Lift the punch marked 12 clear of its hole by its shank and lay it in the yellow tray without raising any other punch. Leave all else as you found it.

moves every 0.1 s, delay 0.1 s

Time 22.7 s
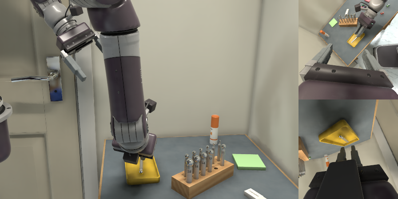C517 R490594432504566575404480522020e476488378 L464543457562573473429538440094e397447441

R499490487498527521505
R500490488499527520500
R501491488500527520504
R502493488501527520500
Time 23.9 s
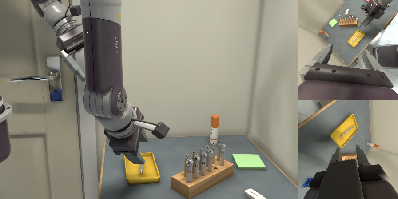C517 R493585417526576560521435573047e472472376 L465543457562573473429538440094e397447441

R506497489506529515506
R506497489506529516500
R506497490507529516506
R507498491507529515500
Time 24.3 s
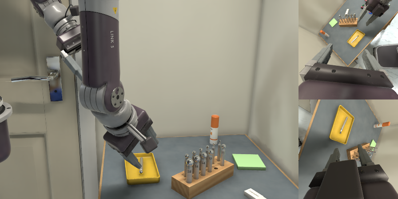C517 R495584413531579553563441550059e471470375 L464543457562573473429538440094e397447441

R507499491507529514506
R507500490508529514500
R508500491509530514511
R508500492509530513500
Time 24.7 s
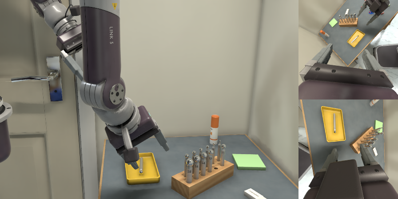C517 R498584409536580547588454511071e472469375 L465543457562573473429538440094e397447441

R508501492509529513500
R509502493509529513500
R510502494509530513500
R510503494510530512500
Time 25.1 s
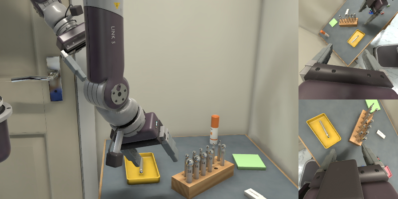C517 R502585406539582541590474466082e473469375 L464543457562573473429538440094e397447441

R510505495510528511500
R511506497509526510500
R512508500507520507500
R511511502504511504500
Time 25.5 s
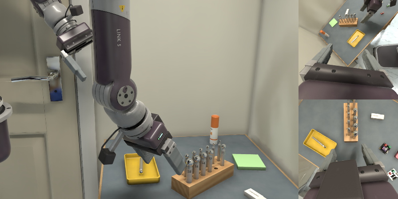C517 R507587405542584536571495430082e475470376 L465543457562573473429538440094e397447441

R509509503
hold
R500500500
R498499499500500500500
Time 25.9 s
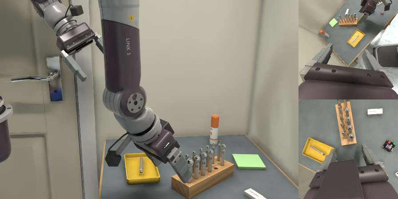C517 R511591406542584535564500423082e478474377 L465543457562573473429538440094e397447441

hold
hold
R503505502
R507512504
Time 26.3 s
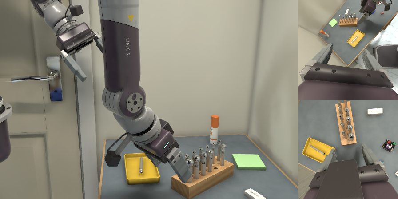C517 R511591406542584535564500423082e478474377 L464543457562573473429538440094e397447441

R510517506
R512519508
R512518509
R511516508
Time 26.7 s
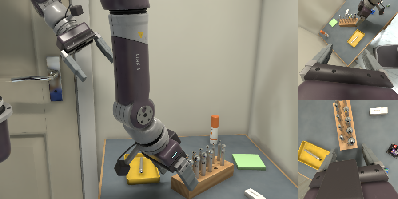C517 R516599409542584534564500423082e481481380 L465543457562573473429538440094e397447441

R508514506
R506511505
R503505503
hold
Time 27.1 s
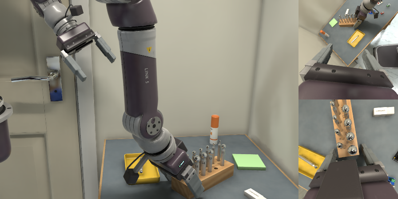C517 R519604412542584535564500423082e484488382 L465543457562573473429538440094e397447441

hold
R499499499500500500460
R499499499500500500460
R500499500500500500460
R500499500500500499490
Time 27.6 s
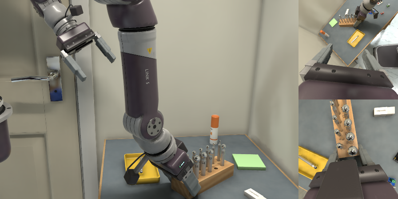C517 R519604412542584535564500423060e484488382 L464543457562573473429538440094e397447441

R501499501500498499490
R502499502500494500490
R504499504500490500500
R505499505500487500500
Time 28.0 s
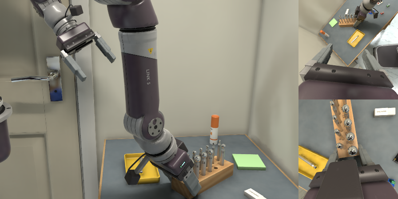C517 R520604412541584536566500425060e485488381 L464543457562573473429538440094e397447441

R505499504500486499500
R505499505500486499500
R506499505500487499500
R506499506500487499500
